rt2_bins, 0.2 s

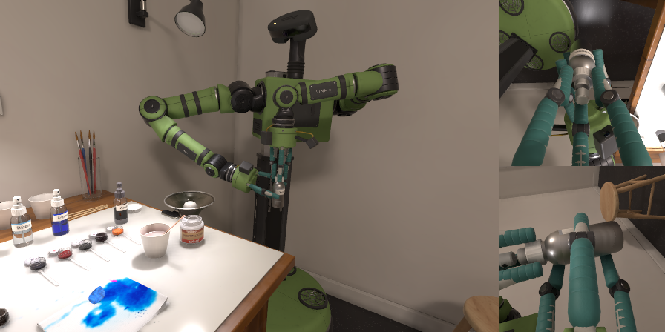R 315 -133 88, 57 78 -24, 27 -46 -85, 50. L 322 -137 144, 1 1 -100, 95 -33 1, 24. Camera 1050 -419 353, -94 24 -23, 24 97 5

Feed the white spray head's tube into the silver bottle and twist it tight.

0 128 128 128 128 128 128 225 128 128 128 130 128 51 255
